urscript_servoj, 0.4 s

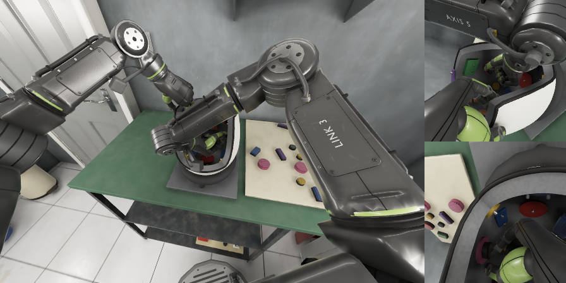R joints 116 2 -124 99 84 -104 -24, 471 -155 170, 39 -92 6, 12 -1 -99, 3, tips 15 32 125, 16 57 125, 7 43 74, -10 40 66, -21 39 60. L joints 99 14 -72 70 106 -84 -68, 535 -17 251, 41 0 -91, 47 86 21, 26, tips 12 -26 123, 26 -67 126, 5 -67 126, -10 -43 56, -22 -41 51. Torso joints 437. Base. Camera 107 -17 506, 71 -18 -68, -24 -97 0
servoj([2.0299, 0.0369, -2.1699, 1.7203, 1.4694, -1.8217, -0.4174]) # right
rq_move(246) # right
set_thumb([0.015, 0.032, 0.125]) # right
set_index([0.016, 0.057, 0.125]) # right
set_middle([0.007, 0.043, 0.074]) # right
set_ring([-0.010, 0.040, 0.066]) # right
set_little([-0.021, 0.039, 0.060]) # right
servoj([1.7351, 0.2509, -1.2550, 1.2215, 1.8433, -1.4686, -1.1942]) # left
rq_move(186) # left
set_thumb([0.012, -0.026, 0.123]) # left
set_index([0.026, -0.067, 0.126]) # left
set_middle([0.005, -0.067, 0.126]) # left
set_ring([-0.010, -0.043, 0.056]) # left
set_little([-0.022, -0.041, 0.051]) # left
set_torso([0.437])
set_base([0.000, 0.000, 0.0000])

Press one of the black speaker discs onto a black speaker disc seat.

servoj([2.0301, 0.0545, -2.1159, 1.7147, 1.4929, -1.7928, -0.4515]) # right
rq_move(210) # right
set_thumb([0.015, 0.029, 0.125]) # right
set_index([0.014, 0.075, 0.127]) # right
set_middle([0.006, 0.043, 0.074]) # right
set_ring([-0.010, 0.040, 0.067]) # right
servoj([1.7330, 0.2434, -1.2608, 1.2307, 1.8249, -1.4650, -1.1778]) # left
rq_move(226) # left
set_thumb([0.022, -0.075, 0.095]) # left
set_index([0.020, -0.035, 0.113]) # left
set_middle([0.005, -0.037, 0.110]) # left
set_ring([-0.011, -0.042, 0.056]) # left
set_little([-0.021, -0.041, 0.052]) # left
set_base([0.000, 0.000, -0.0004])
